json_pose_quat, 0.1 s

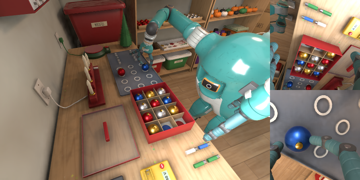R 384 -371 62, 20 -15 -97, 70 -68 24, 102, tips 0 -68 146, 12 -1 140, -12 105 127. L 370 252 221, 9 -24 -97, 95 33 1, 126, tips 0 75 145, 12 -74 147, -12 -74 147. Base. Camera 654 364 534, -20 -70 -69, -95 30 -4
{"right": {"position": [0.384, -0.371, 0.062], "rotation": [0.106, 0.913, 0.388, 0.063], "gripper": 0.102, "thumb": [0.000, -0.068, 0.146], "index": [0.012, -0.001, 0.140], "middle": [-0.012, 0.105, 0.127]}, "left": {"position": [0.370, 0.252, 0.221], "rotation": [0.109, 0.576, 0.807, -0.074], "gripper": 0.126, "thumb": [0.000, 0.075, 0.145], "index": [0.012, -0.074, 0.147], "middle": [-0.012, -0.074, 0.147]}, "base": [0.000, 0.000, 0.000]}

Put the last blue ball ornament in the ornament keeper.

{"right": {"position": [0.386, -0.371, 0.056], "middle": [-0.012, 0.104, 0.127]}, "left": {"position": [0.370, 0.251, 0.221]}}
